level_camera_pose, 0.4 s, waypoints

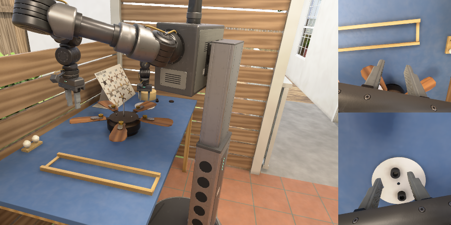R -156 601 1660, 0 100 0, -100 0 0, 52. L -388 371 915, 0 100 0, -85 0 53, 42. Base. Camera 1436, 2 39 92, 100 -6 0
R461650665500600500400500500052 L403593479500600500415500553042 B500500500

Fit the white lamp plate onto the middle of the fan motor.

R461663668500600500400500497052
